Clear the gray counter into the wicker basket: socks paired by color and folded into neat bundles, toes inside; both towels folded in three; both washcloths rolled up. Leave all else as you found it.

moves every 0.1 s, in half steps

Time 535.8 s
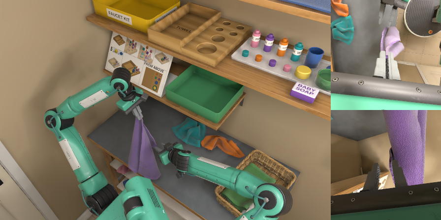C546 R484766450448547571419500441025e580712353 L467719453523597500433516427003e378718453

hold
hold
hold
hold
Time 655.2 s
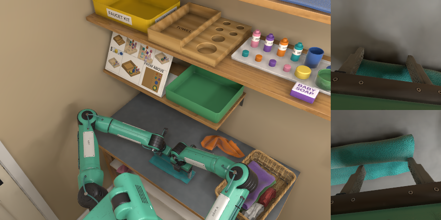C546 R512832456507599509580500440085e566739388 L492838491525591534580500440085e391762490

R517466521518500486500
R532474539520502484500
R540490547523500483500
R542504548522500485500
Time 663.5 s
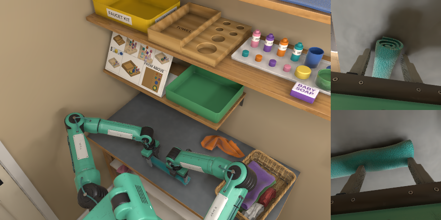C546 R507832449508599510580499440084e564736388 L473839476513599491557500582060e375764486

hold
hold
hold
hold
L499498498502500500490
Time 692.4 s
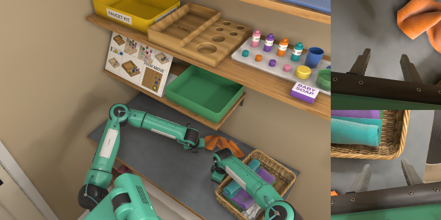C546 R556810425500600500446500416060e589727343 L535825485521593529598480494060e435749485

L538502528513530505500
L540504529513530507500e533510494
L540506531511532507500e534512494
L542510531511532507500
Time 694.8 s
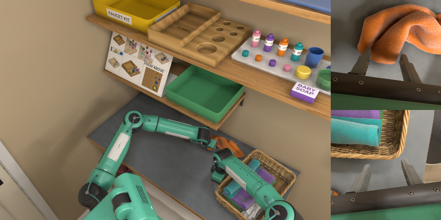C546 R556810425500600500446500416060e589727343 L554837500526591534584496446057e450759483

L498510500
L498506500
hold
hold
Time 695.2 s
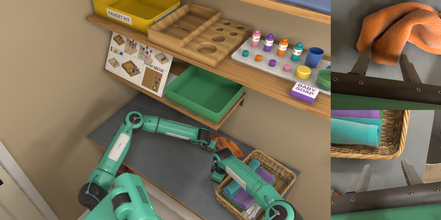C546 R556810425500600500446500416060e589727343 L554839500526591534584496446057e451760484

L499498498500500500488
hold
hold
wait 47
L498498500500500500490
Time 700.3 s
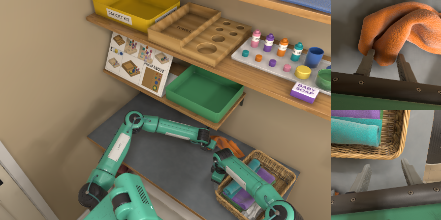C546 R556810425500600500446500416060e589727343 L554839500526591534584497446045e451760484

L498498500500500500490
L498498500500500500491
hold
hold
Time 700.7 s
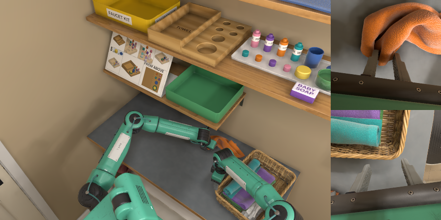C546 R556810425500600500446500416060e589727343 L554839500525591534584497446029e451760484

hold
L497498497500500500490
L497498497500500500490
L498498500500500498496
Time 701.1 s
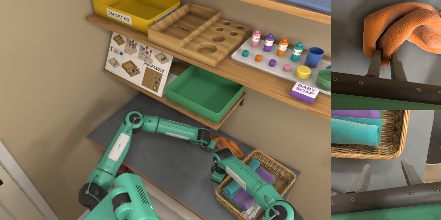C546 R556810425500600500446500416060e589727343 L554839500525591534584497446019e451760484

hold
L498498500500500500497
hold
L499498498500500500493
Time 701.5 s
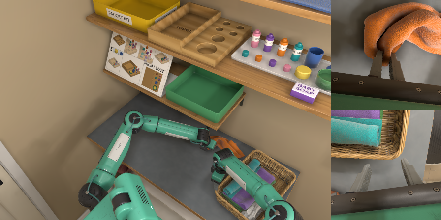C546 R556810425500600500446500416060e589727343 L554839500526591534584496446014e450760484

L499498498500500500493
L499498498500500500495
L498498500500500500495
L498498500500500500495
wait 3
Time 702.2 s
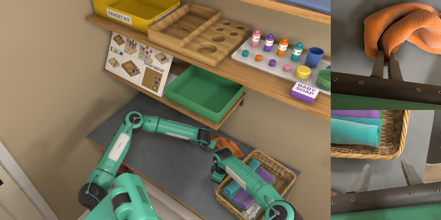C546 R556810425500600500446500416060e589727343 L554839500526591534584496446009e450760484

L487486501
L477472502
L464464505
L455462507
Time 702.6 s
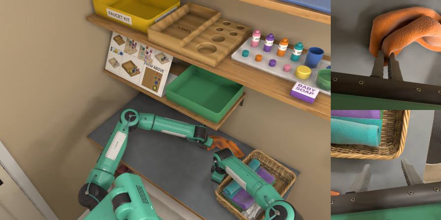C546 R556810425500600500446500416060e589727343 L548833501526591534584496446009e445757485

L447470507496496501500e454480509
L438478507494492500500
L435482506491490502500
L433484506491490502500
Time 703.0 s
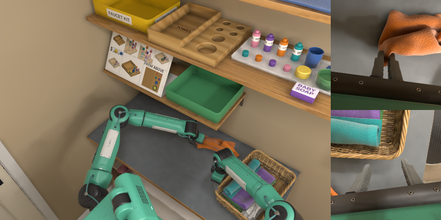C546 R556810425500600500446500416060e589727343 L535829503523592530587494451009e433753487

L429486505491490502500
L429488505491490502500
L429490503491490502500
L427494504491490502500e441496504
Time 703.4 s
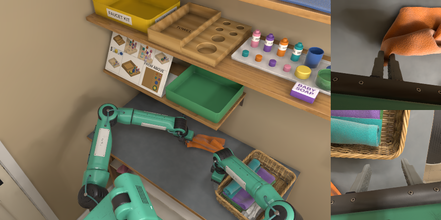C546 R556810425500600500446500416060e589727343 L519827504520594526591492458009e419752489

L429498505491490502500
L431498503493490502500
L429500503493490504500
L429500503491490504500
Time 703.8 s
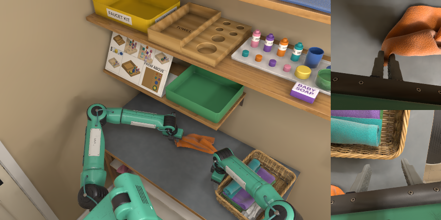C546 R556810425500600500446500416060e589727343 L504827505517596522594492466009e405752489

L431500503491488504500
L431500503491488504500
L434502502491490504500
L437504503493490504500e454506493
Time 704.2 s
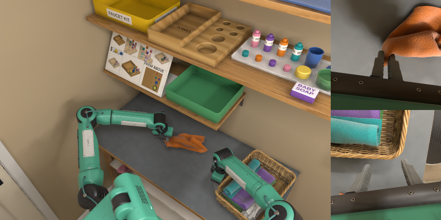C546 R555810425500600500446500416060e589727343 L489828506513598516596492474009e392755488

L448502501495492503500e465500491
L461500500495494503500e470506495
L478500499e488506499
hold
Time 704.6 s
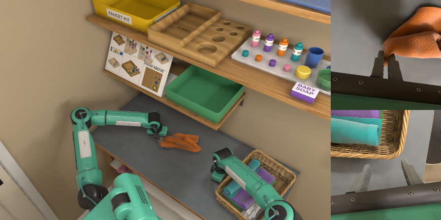C546 R555809425500600500446500416060e589727343 L482828506511598514597493478009e385756487

hold
hold
hold
R491504512502492499500
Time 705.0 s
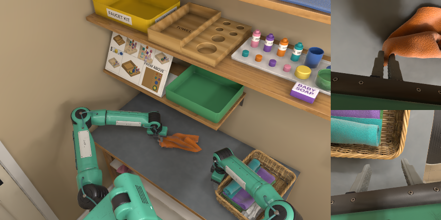C546 R556810425500600500446500416060e589727343 L482828506510599514597493478009e385756487

R484510529503484497496
R479516544506478493500
R474518555506474493500
R472518561506470493500
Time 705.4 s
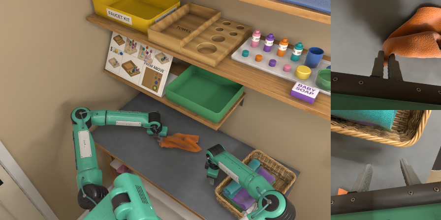C546 R550814437504600504463505407056e586728353 L482828506510598514597493478009e385756487

R476520564508468492496e476514564
R475520566508470492500e474514562
R475520568508470494500e474520564
R477520568503468495500
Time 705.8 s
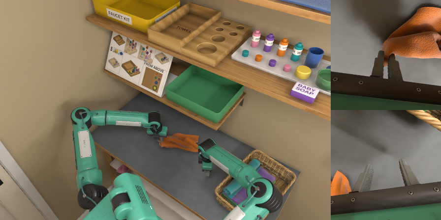C546 R545818452508599510487511401052e581732367 L482828506510598514597493478009e385756487

R479520569500468494497
R482520574500468494500
R481518576500468494500
R483518574497468495500
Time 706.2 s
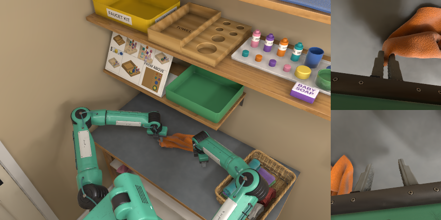C546 R540823469510599510512509401049e574739381 L482828506510598514597493478009e385756487

R485520577497468495497
R487522577499468496500
R489522576499470496500
R494522575495474497500
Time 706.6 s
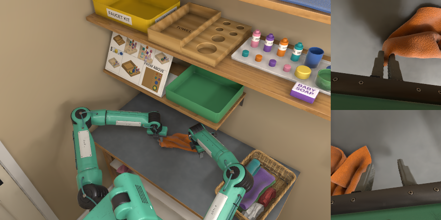C546 R538828484511599510532506406046e565750394 L482828506510598514597493478009e385756487

R494524573492478498500
R495522561492482500500
R500516543494486500500
R501506521
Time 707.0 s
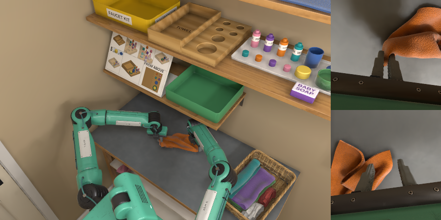C546 R537833498510599504546500411046e553762406 L482828506510599514597493478009e385756487

hold
R501496496502500500500
hold
hold
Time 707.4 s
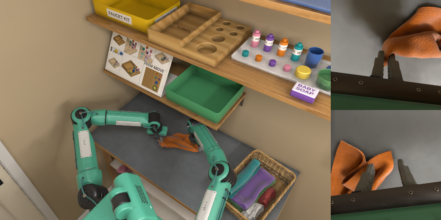C546 R537833499509599505546500411046e553763406 L482828506510598514597493478009e385756487

R503506503500496502500
R509512504499490504500
R511514505499488504500
R510514502499490504500
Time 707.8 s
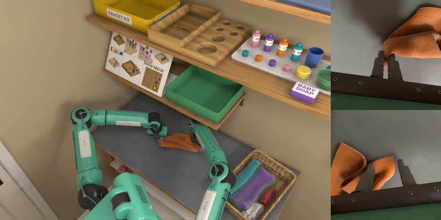C546 R539836500506600504552500415046e553766407 L482828506510598514597493478009e385756487

R504516499498494501500
R502516499
R502510499
hold
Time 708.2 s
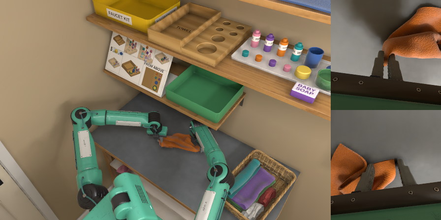C546 R539838501506600503554500416046e552769408 L482828506510598514597493478009e385756487

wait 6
L500498498
hold
hold
R501500496500500500484
hold
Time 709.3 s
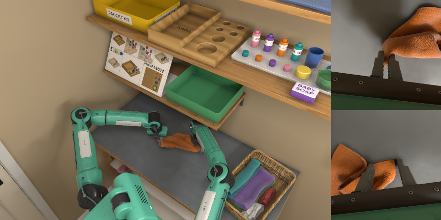C546 R539838501506600504554500416046e552769408 L482828506510598514597493478009e385756487

hold
R501500496500500498497
hold
hold
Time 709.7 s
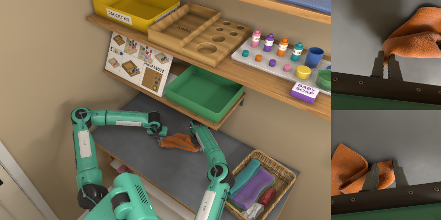C546 R539839501506600504554500416028e552769408 L482828506510598514597493478009e385756487

R501500496500500500490
R501500496500500500490
R501500494500500500491
R501500494500502500491
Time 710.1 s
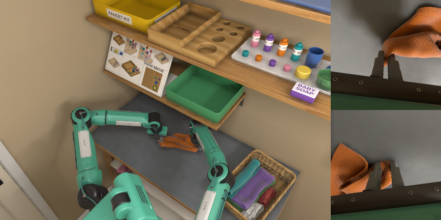C546 R539839501506600504554500416018e552769407 L482828506510598514597493478009e385756487

R501500496500502500493
R503502497498500500495
hold
R501500494
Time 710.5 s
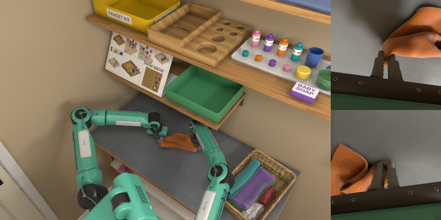C546 R539838501506600504554500416007e552769408 L482828506511598514597493478009e385756487

hold
hold
R501502496
hold
hold
R501500494
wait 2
R501502496
hold
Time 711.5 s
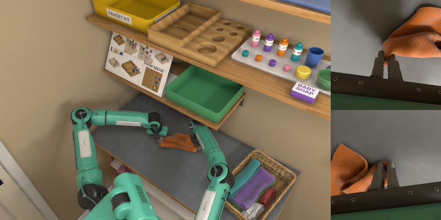C546 R539838501506600504554500416007e552769408 L482828506510598514597493478009e385756487

hold
hold
R501500494
hold
R501502496
hold
hold
R501500496
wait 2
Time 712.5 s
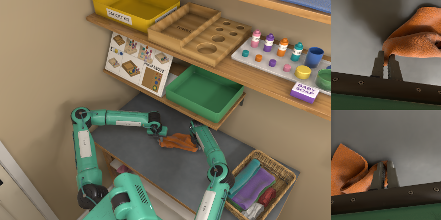C546 R539838501506600504554500416006e552769408 L482828506510598514597493478009e385756487

hold
R501502494
hold
R501500496
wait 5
R501502496
hold
hold
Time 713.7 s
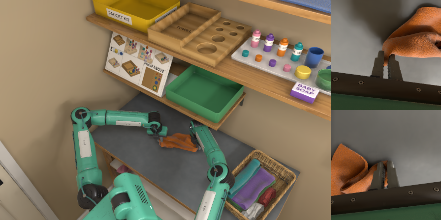C546 R539838501506600504554500416006e552769408 L482828506510598514597493478009e385756487

hold
R501500496
hold
hold
R501502494
hold
R501500496
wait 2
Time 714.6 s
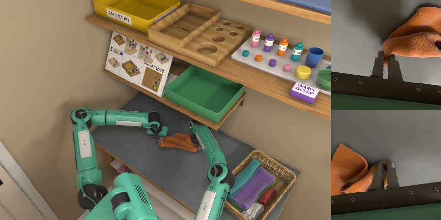C546 R539838501506600504554500416006e552769408 L482828506510598514597493478009e385756487

hold
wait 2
R500494485502508499500 L497496495500504500500
R496486474505516497500 L496492493502508500500
R492480465507522498500 L494488490502512500500
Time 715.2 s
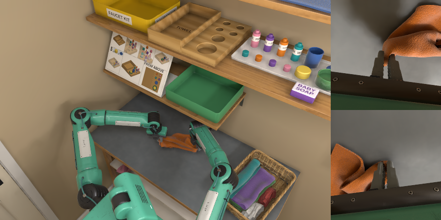C546 R538837498508600506547501412005e555766406 L482828506511598514596493474009e385756487

R488478458506526500490 L491488487501516502500
R485476451503530503500 L490488483503522505500
R484476449501534504500 L492488482503524505500
R483478444501534504500 L491486479503524503500
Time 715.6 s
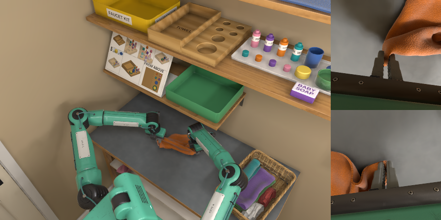C546 R535832487508600507525504403004e562757399 L480825503511598514591496458009e382756486

R484480442503534505500 L489488479503524503500
R482480442503534505500 L489488477503526505500
R482484442501534504500e515464473 L492488475503526505500
R479488443501534504500 L491490477503524503500
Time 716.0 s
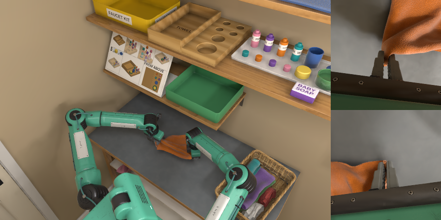C546 R531829475506600507499507400004e567748392 L477823498510598514581500442009e380756485

R477490443503534505500 L489492477503526503500e491496496
R475494442501534504500 L489496477503528503500e493496496
R473496442499532504500 L489498477503528505500
R471498441497530505500 L489498479505530505500
